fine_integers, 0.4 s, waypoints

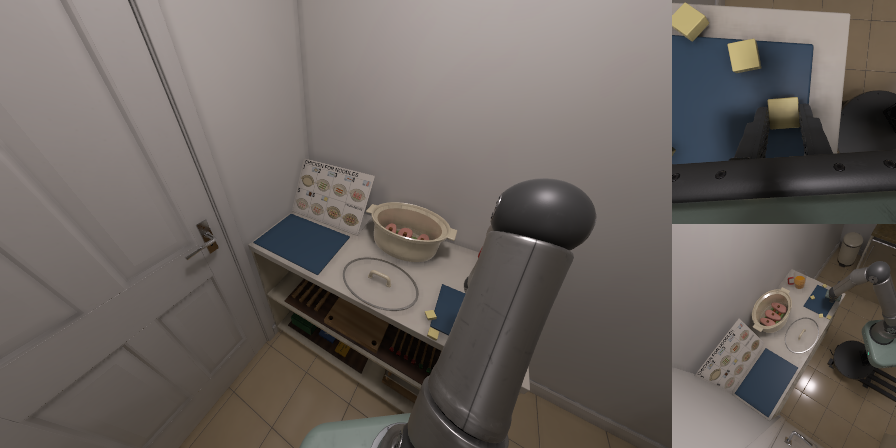R 300 -347 43, -19 -36 -91, -89 46 0, 29. Base. Head -5 38. Camera 18 142 740, 78 -7 -62, -9 -100 0
30039,-34659,4258,14361,-23628,3024,2928,0,0,0,-876,6648

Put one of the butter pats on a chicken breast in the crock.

41032,-29255,13398,19236,-21224,3257,2636,-5,3,-1,-862,6621
